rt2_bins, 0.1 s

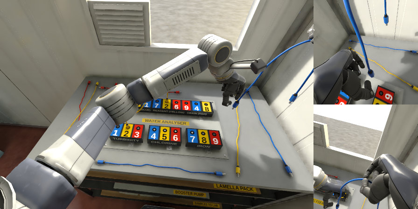R 486 -329 1242, 26 46 -85, 96 -6 26, 0, tips 18 37 107, 19 51 108, 6 45 63, -10 43 56, -22 42 51. L 491 -239 1014, -28 -17 -94, -68 73 8, 21, tips 16 -22 106, 17 -71 107, 6 -43 74, -10 -40 66, -21 -39 59. Base. Camera 113 5 1387, 68 6 -73, 9 -100 0

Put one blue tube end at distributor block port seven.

0 128 128 128 128 128 128 254 128 128 128 128 128 128 128 128 128 128 128 128 128 128 128 127 127 127 128 128 128 211 128 124 128 128 133 128 128 128 128 128 128 128 128 128 128 128 128 128
